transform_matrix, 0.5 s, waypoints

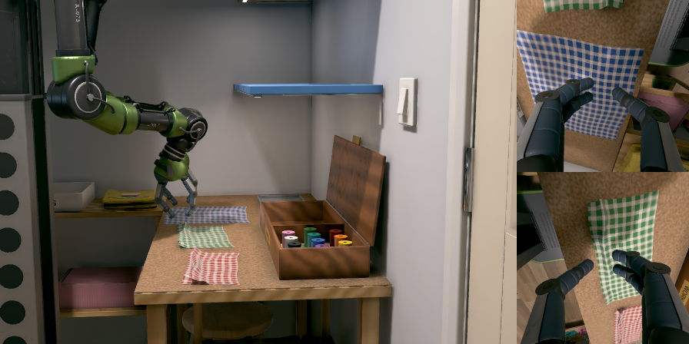R 294 6 64, 17 0 -99, 99 0 17, 26, tips 0 -22 145, 12 21 147, -12 21 146. L 293 197 63, 17 0 -99, -99 -1 -17, 26, tips 0 22 146, 12 -21 147, -12 -21 147. Base. Camera 368 -1720 410, 8 99 -14, 100 -8 -1
right matrix: -0.005 0.985 0.170 0.294 1.000 0.004 0.005 0.006 0.004 0.170 -0.985 0.064; gripper: 0.026; thumb: 0.000 -0.022 0.145; index: 0.012 0.021 0.147; middle: -0.012 0.021 0.146
left matrix: 0.006 -0.985 0.170 0.293 -1.000 -0.007 -0.003 0.197 0.004 -0.170 -0.985 0.063; gripper: 0.026; thumb: 0.000 0.022 0.146; index: 0.012 -0.021 0.147; middle: -0.012 -0.021 0.147
base: 0.000 0.000 0.000

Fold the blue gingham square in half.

right matrix: -0.005 0.985 0.170 0.294 1.000 0.004 0.004 0.006 0.003 0.170 -0.985 0.064; gripper: 0.027; thumb: 0.000 -0.023 0.146; middle: -0.012 0.022 0.146
left matrix: 0.006 -0.985 0.170 0.293 -1.000 -0.007 -0.004 0.197 0.005 -0.170 -0.985 0.063; gripper: 0.027; thumb: 0.000 0.023 0.146
base: 0.001 0.023 0.001
